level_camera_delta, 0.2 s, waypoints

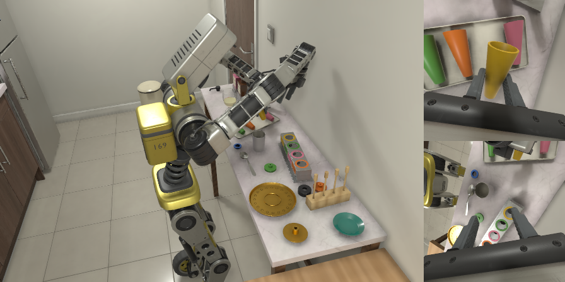R 249 677 1232, -34 94 2, 65 22 73, 60. L 175 838 1399, 12 95 28, 97 -17 16, 33. Base. Camera 923, -5 58 82, 100 8 0

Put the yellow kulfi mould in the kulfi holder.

R500500500 L504492484512515498497 B500500500
